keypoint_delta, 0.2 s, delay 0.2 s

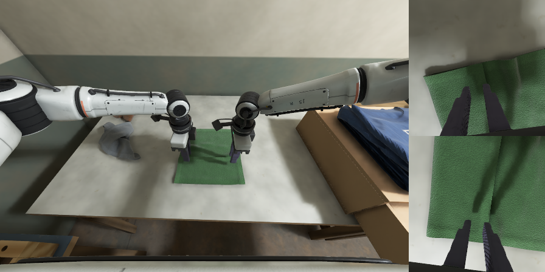R 119 484 310, -1 100 0, 3 0 100, 22. L -72 482 316, 2 100 0, 12 0 99, 23. Base. Head 0 49. Camera 1333, 0 75 66, 100 0 0

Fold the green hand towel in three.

R502480524502500488502500514 L501481525496499512494499488 B500500500
